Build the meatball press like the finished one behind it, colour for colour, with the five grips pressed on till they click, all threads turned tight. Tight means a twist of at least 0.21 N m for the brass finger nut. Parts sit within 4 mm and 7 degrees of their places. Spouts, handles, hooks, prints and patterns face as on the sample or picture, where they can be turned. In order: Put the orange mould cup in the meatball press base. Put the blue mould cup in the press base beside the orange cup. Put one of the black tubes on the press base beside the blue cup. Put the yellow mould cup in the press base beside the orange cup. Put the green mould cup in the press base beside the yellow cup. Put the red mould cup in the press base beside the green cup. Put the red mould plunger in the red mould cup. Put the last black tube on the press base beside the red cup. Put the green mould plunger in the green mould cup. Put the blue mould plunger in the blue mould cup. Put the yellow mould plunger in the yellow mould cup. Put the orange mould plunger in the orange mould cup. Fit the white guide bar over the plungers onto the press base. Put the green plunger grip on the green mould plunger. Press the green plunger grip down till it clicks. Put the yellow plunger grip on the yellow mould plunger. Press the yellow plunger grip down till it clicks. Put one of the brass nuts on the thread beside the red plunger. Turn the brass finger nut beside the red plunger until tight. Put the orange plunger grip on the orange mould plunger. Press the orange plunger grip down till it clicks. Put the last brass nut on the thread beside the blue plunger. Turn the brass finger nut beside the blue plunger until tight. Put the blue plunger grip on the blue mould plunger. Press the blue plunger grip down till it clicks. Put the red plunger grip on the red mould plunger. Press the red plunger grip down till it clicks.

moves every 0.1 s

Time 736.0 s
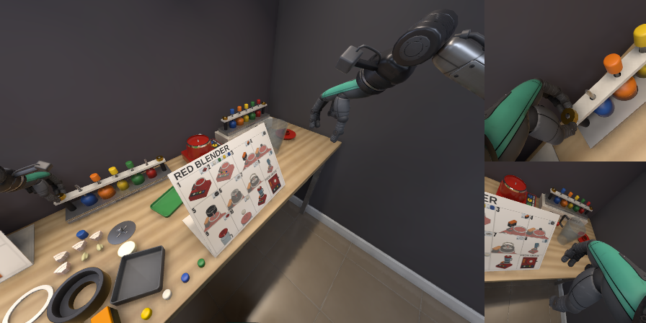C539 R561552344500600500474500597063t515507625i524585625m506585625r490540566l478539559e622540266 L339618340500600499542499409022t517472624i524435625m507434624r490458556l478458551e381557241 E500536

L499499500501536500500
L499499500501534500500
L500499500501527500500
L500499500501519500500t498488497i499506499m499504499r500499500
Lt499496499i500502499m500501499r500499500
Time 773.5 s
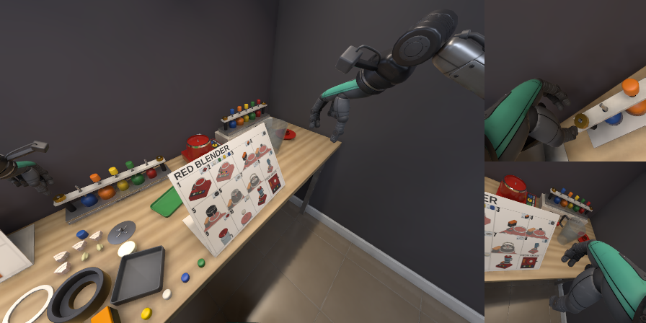C539 R561552344500600500474500597063t515507625i524585625m506585625r490540566l478539559e622540266 L340605339500600500567500426037t515479625i523427626m506427625r490460566l479461559e379550239 E500536

Le503515500
Le504518500
Le505519501
L500499500e506520502
Le505514502
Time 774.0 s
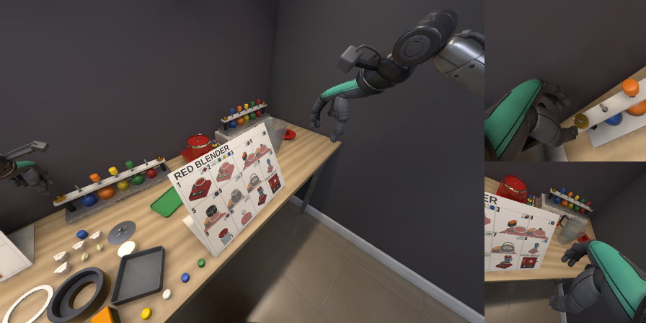C539 R561552344500600500474500597063t515507625i524585625m506585625r490540566l478539559e622540266 L340605339500600500567500426037t515479625i523427626m506427625r490460566l479461559e381559239 E500536

hold
hold
hold
hold
L502500498500503500500t500501500i500499500
L505500495500507500500
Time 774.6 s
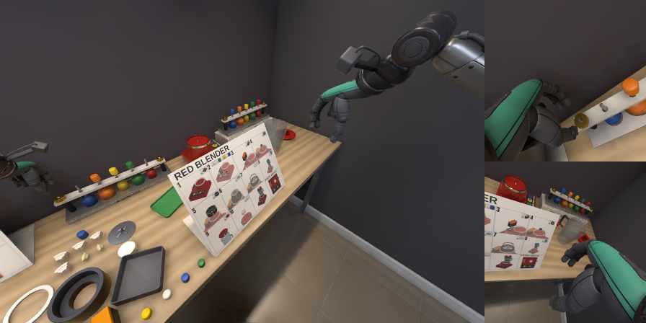C539 R561553344500600500474500597063t515507625i524585625m506585625r490540566l478539559e622540266 L340606339500600500567500426037t515479625i523427626m506427625r490460566l479461559e381560239 E500536

L508500491500512500500
L510499489500516500500
L512499488500518500500
L513499488500518500500
L513500488500519500500
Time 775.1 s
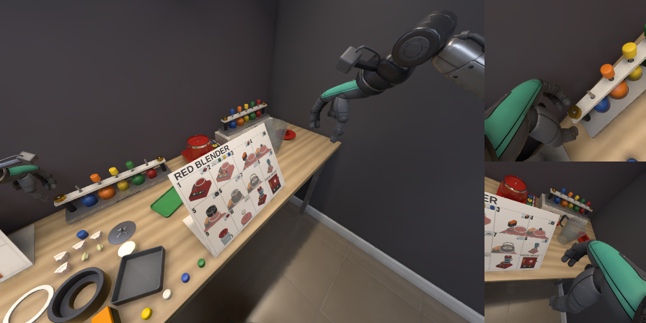C539 R561552344500600500474500597063t515507625i524585625m506585625r490540566l478539559e622540266 L345606334500600500544500410038t515480625i523426626m506427625r490460566l479461559e379556231 E500536

L513500488500519500500
L513500487500519500500
L512499487500518500500
L513500487500519500500
L513500488500519500500
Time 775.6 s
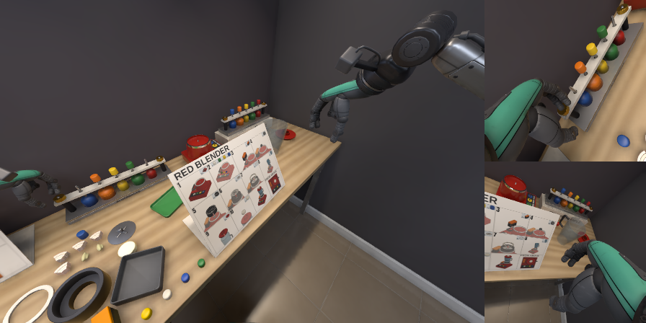C539 R561552344500600500474500597063t515507625i524585625m506585625r490540566l478539559e622540266 L352605328499600500513500401038t515480625i523426626m506427625r490460566l479461559e381562225 E500536

L513501488500519499500
L512502488500519499500
L513509488500519500500
L513517488500518500500
L513527488500518500500
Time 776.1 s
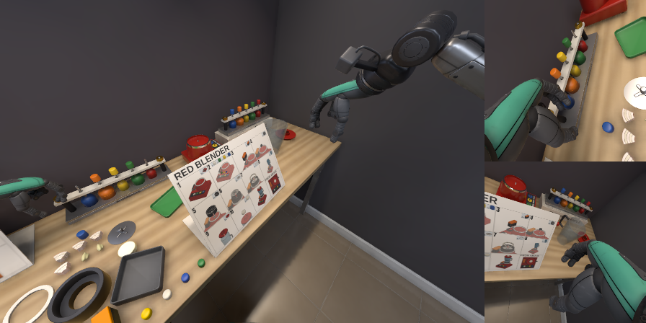C539 R561552344500600500474500597063t515507625i524585625m506585625r490540566l478539559e622540266 L358609322500600501481500402038t515480625i523426626m506427625r490460566l479461559e383567222 E500536

L512532488500518500500e503508498
L513534489499518500500
L511532490500517500500
L509525492500514500500
L507518494500509500500
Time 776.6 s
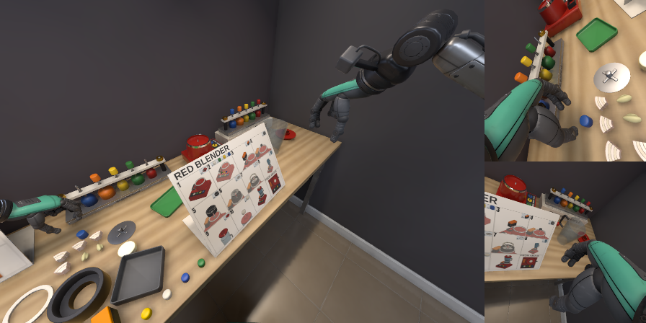C539 R561552344500600500474500597063t515507625i524585625m506585625r490540566l478539559e622540266 L364624317500600500453500412038t515480625i523426626m506427625r490460566l479461559e385572222 E500536

L504508497500505500500
hold
hold
L500500500
hold
L500505500
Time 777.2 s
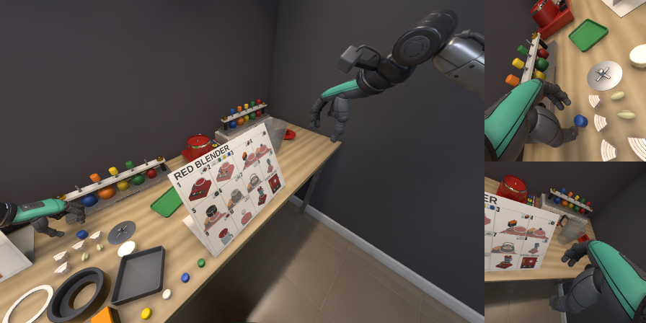C539 R561552344500600500474500597063t515507625i524585625m506585625r490540566l478539559e622540266 L365626316500600500449500414038t515480625i523426626m506427625r490460566l479461559e385572222 E500536

L500514502
L500522503
L499525503
L500524501
L500521500
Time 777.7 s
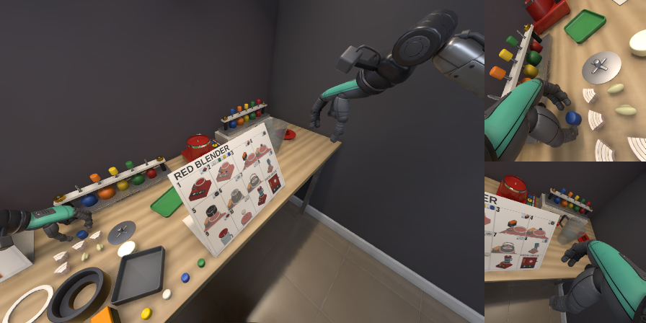C539 R561552344500600500474500597063t515507625i524585625m506585625r490540566l478539559e622540266 L365637317500600500449500414038t515480625i523426626m506427625r490460566l479461559e387576225 E500536

L500515500
L500507500
hold
hold
Lt500493500i500507500m501505501
Lt500488500i500512500m501510501
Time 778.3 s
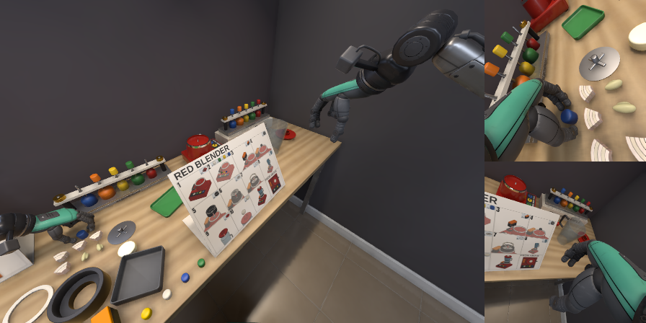C539 R561552344500600500474500597063t515507625i524585625m506585625r490540566l478539559e622540266 L365640317500600500449500414031t515476625i524430626m506430626r490460566l479461559e388577226 E500536

Lt500497499i500502499m500501500
Lt500491498i500505499m500504499r500500499l500500499
Lt500496500i500504500m500505500r500499500l500501500
Lt500495499i500505500m500505499r500500499
Lt501491497i499506498m500505498r500500497l501500498
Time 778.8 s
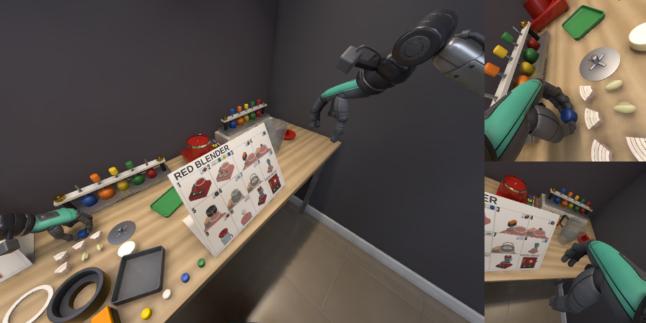C539 R561552344500600500474500597063t515507625i524585625m506585625r490540566l478539559e622540266 L364640317500600500449500414019t515470624i524436626m507436625r490460565l478461559e388577226 E500536

Lt502485495i499507497m499506497
L500497500r500500497l501499497
L500490500t501486496i499508498m500506498r500500497l501500497
L500481500
L500475499r500500497l500500498
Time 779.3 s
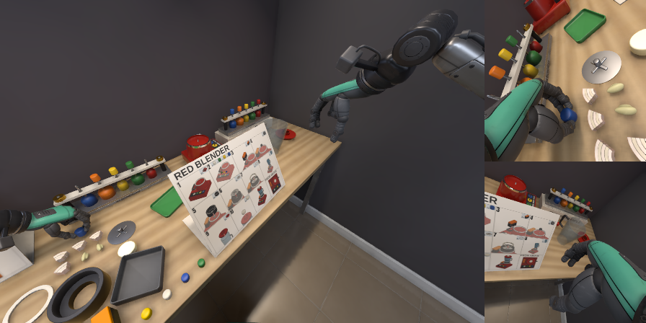C539 R561552344500600500474500597063t515507625i524585625m506585625r490540566l478539559e622540266 L365635317500600500449500414017t515468624i524436625m507436625r490460561l479461555e387576225 E500536

L500473499l500500498
L500475499r500499497l500500498
L500481500
Ll500499499
L500497500t502486496r499499499l500499499
